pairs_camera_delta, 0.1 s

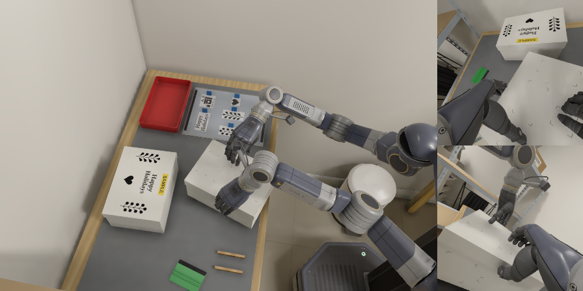R 77 42 1236, -30 83 47, -47 30 -83, 60, tips 17 10 125, 21 85 125, 4 86 125, -12 86 122, -27 88 109. L 51 154 1168, 17 23 96, 84 -54 -1, 96, tips 15 12 123, 21 -109 123, 4 -106 125, -13 -107 122, -28 -104 102. Base. Camera 1209, 1 -55 -84

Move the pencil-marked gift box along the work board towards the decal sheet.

R: position x=+25 y=-17 z=+16 rotation rx=-0.1 ry=+1.4 rz=+2.1 grip=-13 thumb thumb_x=+1 thumb_y=+10 thumb_z=+0 index index_x=+0 index_y=+0 index_z=+0 middle middle_x=+0 middle_y=-1 middle_z=+0 ring ring_x=+0 ring_y=+0 ring_z=+0 | L: position x=+14 y=-26 z=+21 rotation rx=+0.4 ry=+3.9 rz=+5.8 grip=-7 index index_x=+1 index_y=+11 index_z=+4
